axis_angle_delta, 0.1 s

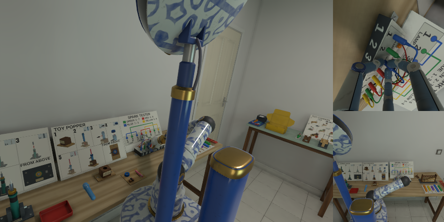R 582 -320 63, 79 3 -61, 62 -4 79, 12, tips 0 -19 147, 10 0 142, -11 5 144. Base. Camera -317 469 711, 66 -69 -29, -69 -71 13

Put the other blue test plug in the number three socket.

position: 0.0 -0.2 -0.3; rotation: 0.75 0.67 0.04 0.3; gripper: 0.0; thumb: 0.0 -0.1 -0.1; index: -1.3 0.1 -0.6; middle: 1.3 -0.6 -0.8
base: 0.0 0.0 0.0
